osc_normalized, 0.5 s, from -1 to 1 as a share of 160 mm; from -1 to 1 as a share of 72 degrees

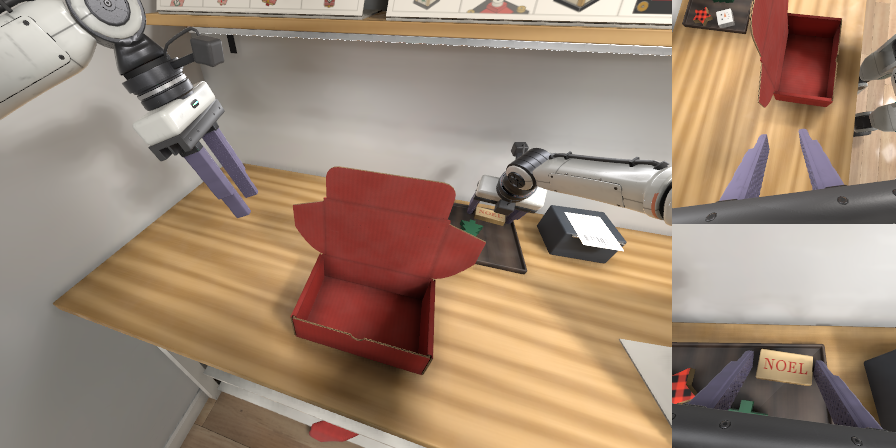R 721 -425 22, 50 -24 -83, -43 -90 0, 87. L 509 152 230, 0 -34 -94, -100 0 0, 44. Base. Head 0 42. Camera 154 0 493, 74 0 -67, 0 -100 0

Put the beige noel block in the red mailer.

[-0.012, 0.006, 0.149, 0.000, 0.000, 0.000, 0.03, 0.000, 0.000, 0.000, 0.000, 0.000, 0.000, 0.32, 0.000, 0.000, 0.000, 0.000, 0.000]
